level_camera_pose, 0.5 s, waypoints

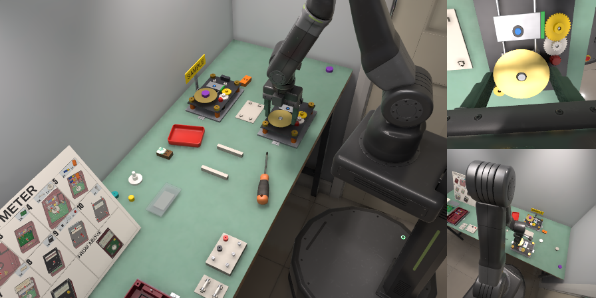R 140 879 951, 0 100 0, 88 0 -47, 79. Base. Camera 947, -4 73 68, 100 5 0
R535720488500600500588500453079 B500500500

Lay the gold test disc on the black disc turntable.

R535720488500600500588500452078
